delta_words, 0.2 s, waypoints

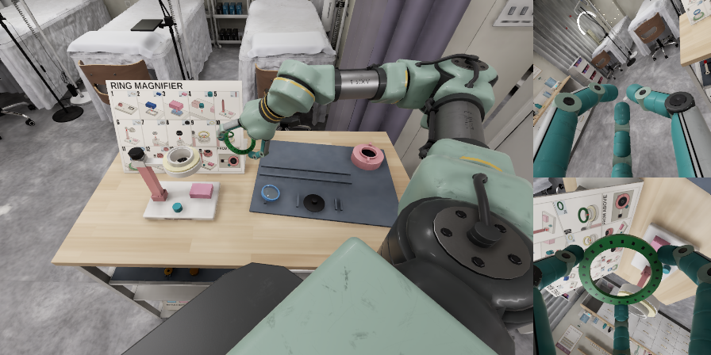R -66 398 484, -50 78 37, -29 25 -92, 85, tips 0 -52 147, 43 24 146, -44 24 146. L -514 300 -203, -41 10 91, 90 18 39, 12, tips 0 14 147, 12 -7 146, -13 -7 146. Base. Head -40 49. Camera 1422, 0 75 66, 100 0 0

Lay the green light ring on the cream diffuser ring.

R left 65 up 17 near 20 tipnear 9 ccw 6 tipright 11 close 15t500507499i488495498m512495498 L right 0 tipaway 0 open 1t500500500i500500500m500500500 B500500500
